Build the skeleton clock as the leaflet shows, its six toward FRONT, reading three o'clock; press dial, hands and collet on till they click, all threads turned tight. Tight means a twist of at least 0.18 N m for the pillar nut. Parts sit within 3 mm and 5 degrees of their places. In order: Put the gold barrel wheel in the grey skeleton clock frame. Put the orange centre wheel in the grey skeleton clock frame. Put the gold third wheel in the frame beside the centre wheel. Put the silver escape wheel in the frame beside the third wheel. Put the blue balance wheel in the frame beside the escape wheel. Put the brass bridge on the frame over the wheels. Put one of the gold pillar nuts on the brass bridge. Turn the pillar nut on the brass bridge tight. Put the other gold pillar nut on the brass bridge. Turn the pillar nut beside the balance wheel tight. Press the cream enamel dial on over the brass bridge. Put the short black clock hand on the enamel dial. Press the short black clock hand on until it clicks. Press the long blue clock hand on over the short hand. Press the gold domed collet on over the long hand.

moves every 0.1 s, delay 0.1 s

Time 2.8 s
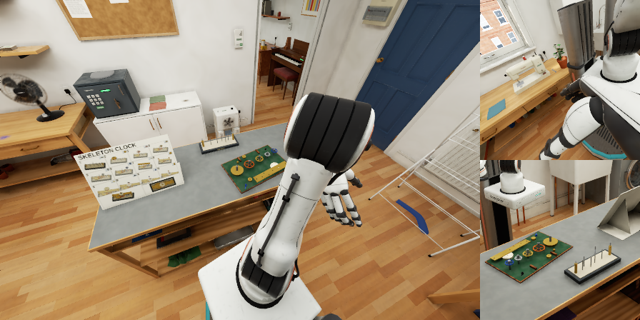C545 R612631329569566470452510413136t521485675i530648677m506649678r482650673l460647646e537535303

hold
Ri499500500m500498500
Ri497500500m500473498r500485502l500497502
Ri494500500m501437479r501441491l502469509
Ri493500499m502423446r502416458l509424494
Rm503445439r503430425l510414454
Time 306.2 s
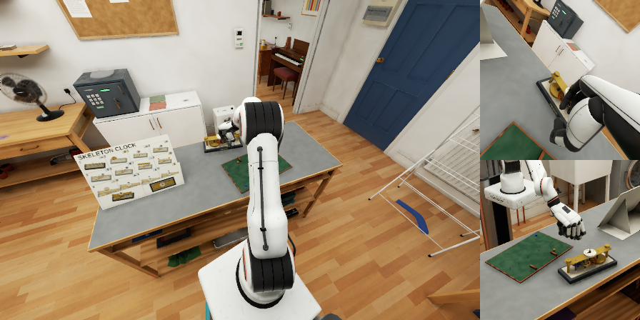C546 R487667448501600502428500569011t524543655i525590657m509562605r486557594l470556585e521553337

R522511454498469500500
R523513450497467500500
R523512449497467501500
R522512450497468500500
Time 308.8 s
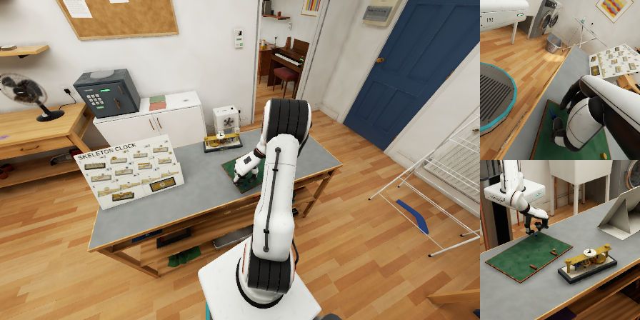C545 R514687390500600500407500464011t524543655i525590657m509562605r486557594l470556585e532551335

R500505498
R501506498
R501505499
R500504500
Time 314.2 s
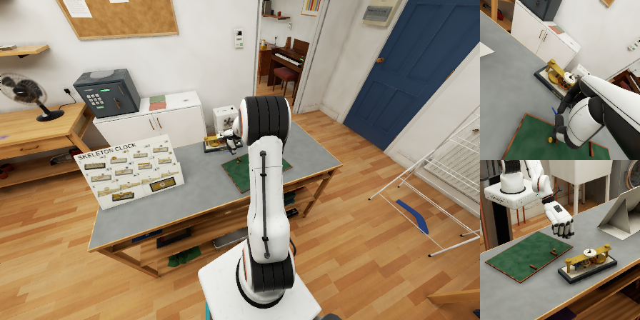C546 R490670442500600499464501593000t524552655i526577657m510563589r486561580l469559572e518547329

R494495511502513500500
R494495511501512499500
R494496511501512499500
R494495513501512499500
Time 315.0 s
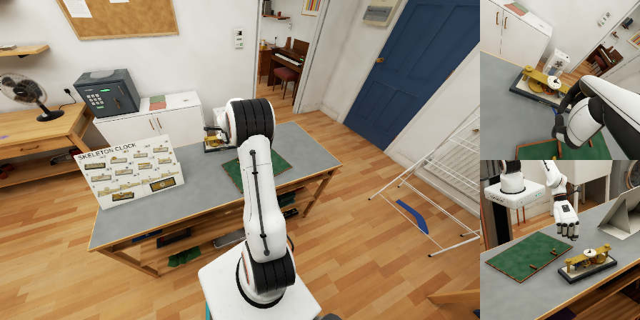C546 R484666454499600499506501600000t524552655i526577657m510563589r486561580l469559572e510551334

R488491527501524499500
R487490530501525499500
R486490532501524499500
R486491531501523498500
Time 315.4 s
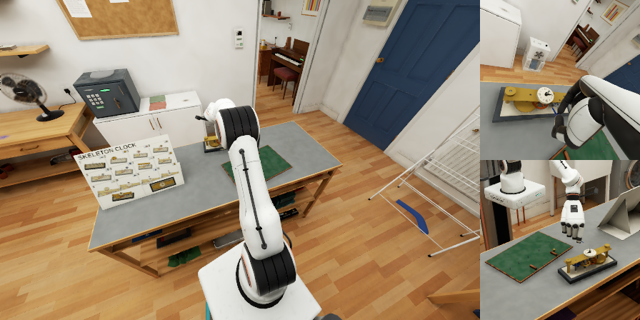C546 R479662467499600500541501591000t524552655i526577657m510563589r486561580l469559572e502562343

R487493527500518498500
R489494523500514499500
R491496519501511499500
R493500515501507499500
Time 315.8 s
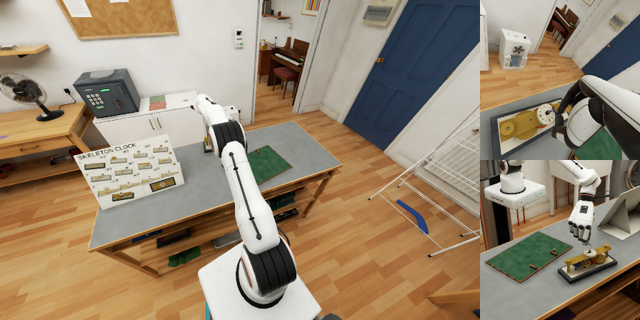C546 R474660478500600500561500579000t524552655i526577657m510563589r486561580l469559572e495581353

R495503510500503500500
R499502504500501500500
R500500500t502508496i501494496
Rt502506497i501496498r499501499
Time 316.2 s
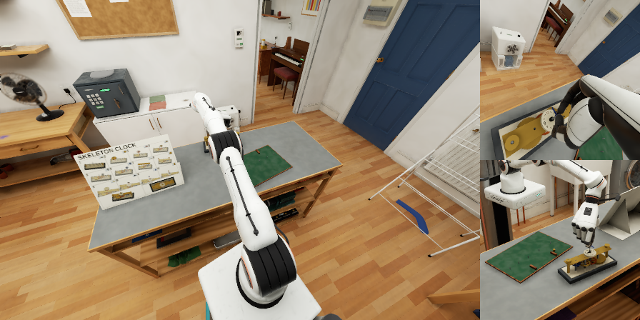C546 R472661481500600500564500577000t524552655i526577657m510563589r486561580l469559572e493588356

Rt502505497m499500501r499500500l501500501
R501500499500503500500m499500502r500500501
R501502499500508500500t501505498r500499502l501499502
R501505498500509500500m500500502
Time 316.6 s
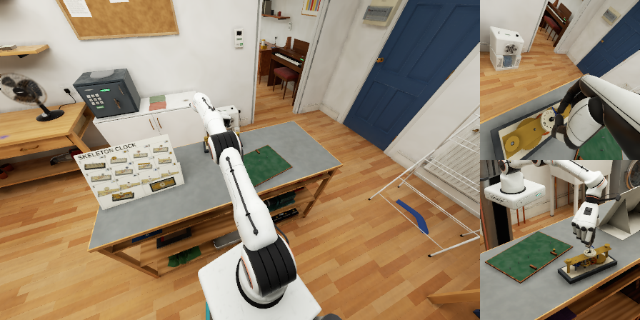C546 R472661481500600500568500573000t525552655i526577657m509563591r486561581l469559573e492592357

R501506498500506500500t501506497i501495497m500500501
R501505498t501507497i501494497m500500499r500501499l501501499
R501505498t501506497i501495497r500501498
R501505498t501505498i500496498r500501499
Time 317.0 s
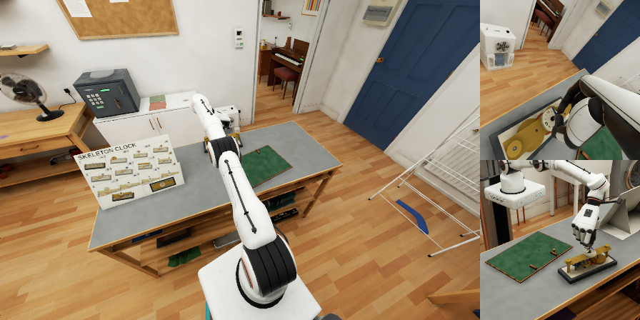C546 R472664481500600500572500569000t524552655i526577657m509563591r486561581l469559573e491596358

R501506498m500500501l500500501
R500505499r500499501
R500504499l501499501
R500504499
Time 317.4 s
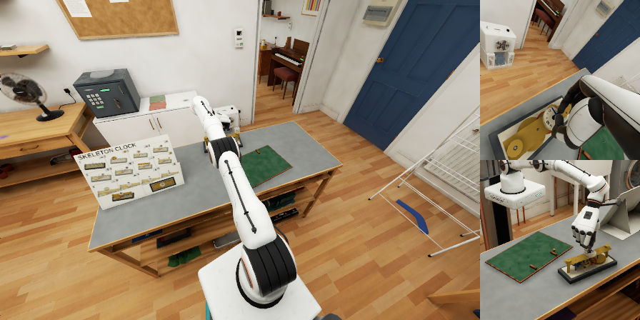C546 R473666481500600500572500569000t524552655i526577657m509563591r486560582l469559574e491597358

R500505499m500500501
R500504499
Rt502506497i501495497m500501500
R500499499t502507497i501494497m500501499r500501499l500501499
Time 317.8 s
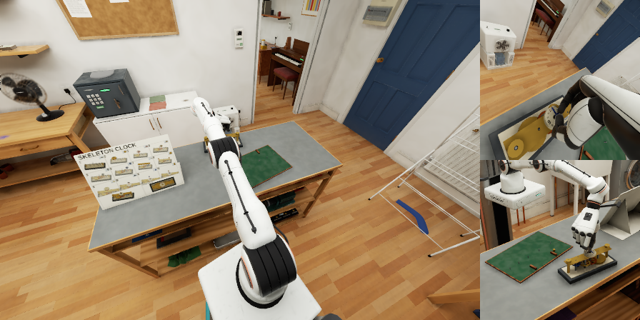C546 R472667481500600500572500569000t524552655i526577657m509563591r486560582l469558574e491597358

Rm500501498r499501498
Rl500501499
Rl500500499
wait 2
R500498499500503500500i501493496m500500499r500501499
R500498498500505500500t502508497i501492496
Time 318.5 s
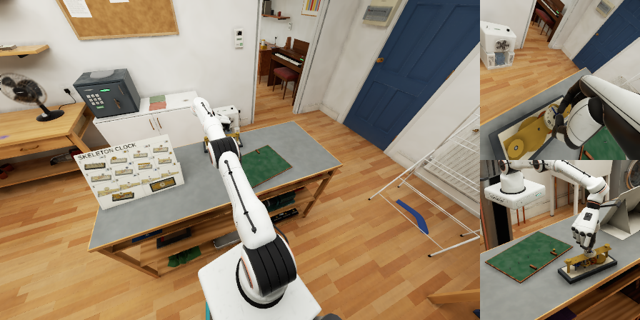C546 R472667481500600500572500569000t524552655i526577657m509564590r485561580l468559573e491599359

Rt502509496
R500499498500501500500i502492495
hold
hold
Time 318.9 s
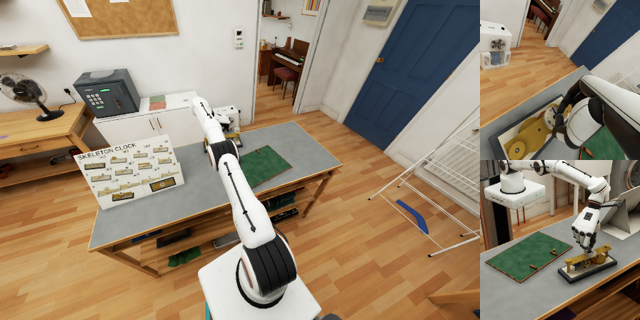C546 R472667481500600500575500566000t524553655i526578657m509564589r485561579l468559572e490601359

R500500499
R500503499
R500504499
R500505499
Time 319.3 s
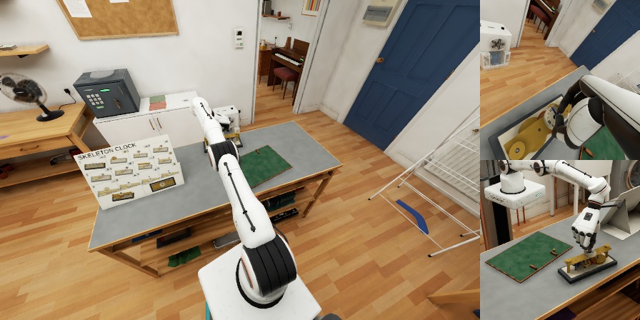C545 R472668481500600500575500566000t524552655i527578657m509564589r485561579l468559572e490602359

R500507499
R500508499
hold
hold
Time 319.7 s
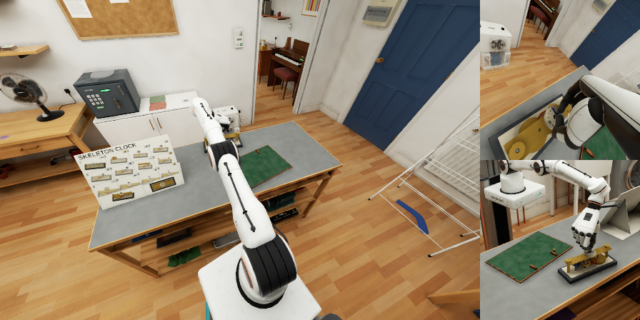C545 R472668481500600501575500566000t523552655i527578656m509564589r485561579l468559572e490602360

R500509498
R500510498
R500510499
hold
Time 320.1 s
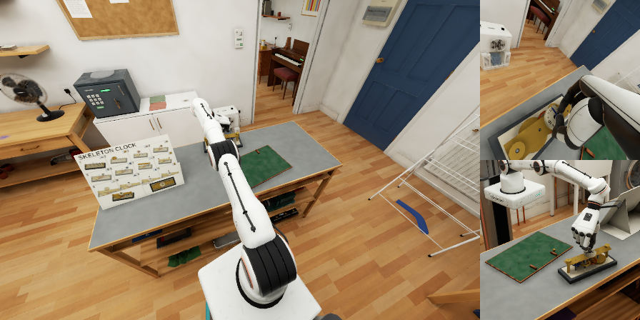C545 R472668481500600501575500566000t523552654i527578656m509564589r485561579l468559572e490601360

hold
R500504498
R500499498
R500498498
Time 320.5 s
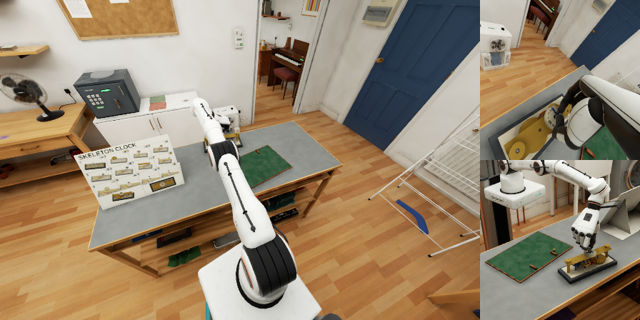C545 R472668481500600501575500566000t523552655i527578656m509564589r485561579l468559572e490601359

hold
hold
R500498499t501504498i500495498
Rt500499500i500499500
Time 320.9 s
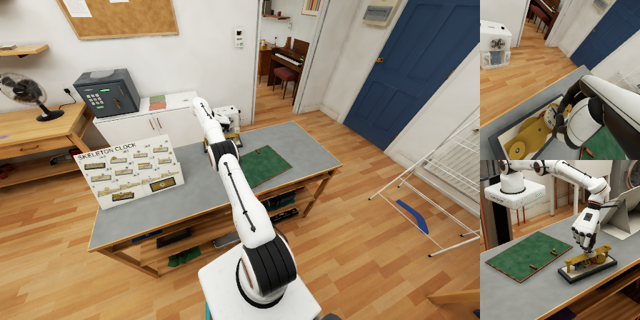C546 R472668481500600500575500566000t523553655i526578657m509564589r485561579l468559572e490602359

Ri500501500
Rt500498500i500502500
Rt500497500i500503500
Rt500496500i499506500m500499503r500499502l500499502
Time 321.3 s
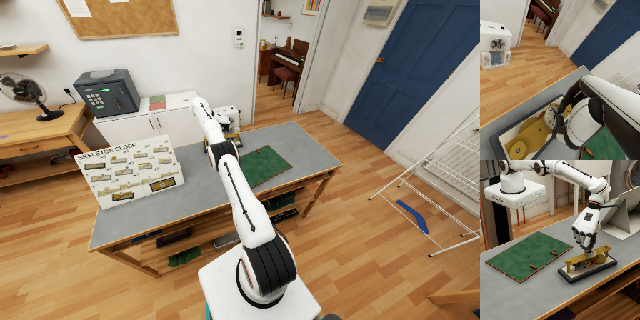C546 R472668481500600500575500566000t523551655i526580657m509564589r485561579l468559572e490602359

Rt501496500i499507500m500499508r500500505l500500504
Rm500499508r500497508l501498504
Rm500500509r500499504l502497508
Rm500500503r500496506l501498506
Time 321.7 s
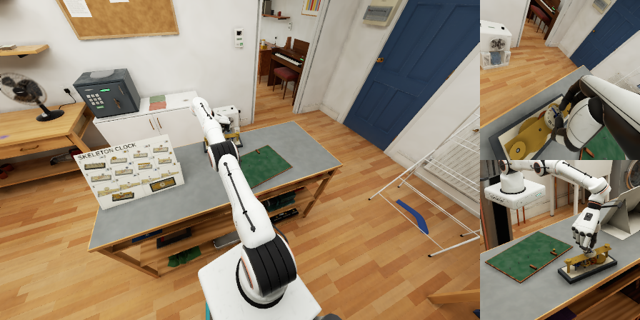C546 R472668481500600500575500566006t524547655i525587657m509563598r486559586l469557578e490602359

R501499498m500500503r500497505l500500504
Rm500500503r500498505l501500503
R501498498r500500503l501500502
Rm500500503r500501502
